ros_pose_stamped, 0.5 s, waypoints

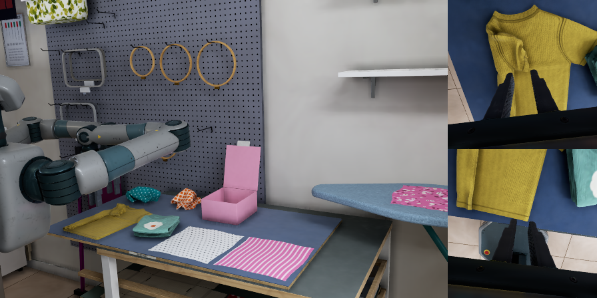R 404 -29 152, 0 1 -100, -2 -100 -1, 22. L 600 61 133, 0 1 -100, -2 -100 0, 32. Base. Camera -768 -1228 657, 86 47 -20, 47 -88 -4
right_pose: {position: {x: 0.4042, y: -0.0291, z: 0.1520}, orientation: {x: -1.000, y: 0.009, z: -0.002, w: 0.003}}
right_gripper: {position: 0.0220}
left_pose: {position: {x: 0.6000, y: 0.0606, z: 0.1325}, orientation: {x: -1.000, y: 0.010, z: 0.002, w: 0.002}}
left_gripper: {position: 0.0317}
base: {forward: 0.0000, left: 0.0000, turn_left: 0.000}

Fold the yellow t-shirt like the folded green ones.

right_pose: {position: {x: 0.4134, y: -0.0489, z: 0.1522}, orientation: {x: -1.000, y: 0.009, z: -0.002, w: 0.001}}
right_gripper: {position: 0.0190}
left_pose: {position: {x: 0.5870, y: 0.0731, z: 0.1329}, orientation: {x: -1.000, y: 0.010, z: 0.002, w: 0.002}}
